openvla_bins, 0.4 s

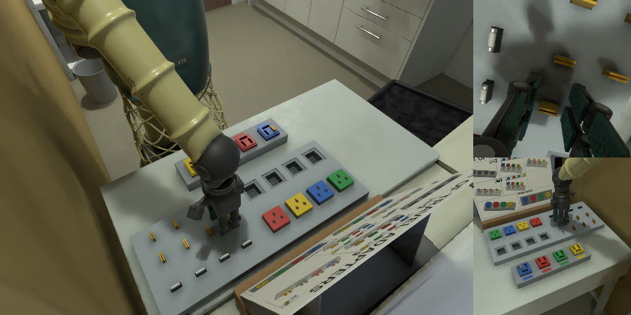R -30 145 717, 3 63 78, -52 -66 55, 34. Camera 705, -4 -63 -77

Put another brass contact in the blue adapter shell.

129 129 129 128 128 128 78
